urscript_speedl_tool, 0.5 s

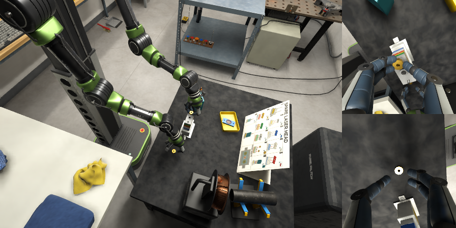R 57 993 425, -3 100 2, -82 -3 57, 36, tips 0 -27 146, 12 26 146, -12 26 146. L 159 890 615, -2 100 2, 64 3 -77, 13, tips 0 16 144, 12 -13 145, -12 -16 145. Base. Camera 1054, 3 83 56, 100 -4 0

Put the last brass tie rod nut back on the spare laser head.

speedl(in_tool([0.000, 0.000, 0.000, 0.00, 0.00, 0.00]), a=5) # right
rq_move(182) # right
set_thumb([0.000, 0.000, 0.000]) # right
set_index([0.000, 0.000, 0.000]) # right
set_middle([0.000, 0.000, 0.000]) # right
speedl(in_tool([-0.002, -0.001, 0.003, 0.00, 0.05, 1.64]), a=5) # left
rq_move(255) # left
set_thumb([0.000, 0.000, 0.000]) # left
set_index([0.000, 0.000, 0.000]) # left
set_middle([0.000, 0.000, 0.000]) # left
set_base([0.000, 0.000, 0.000])
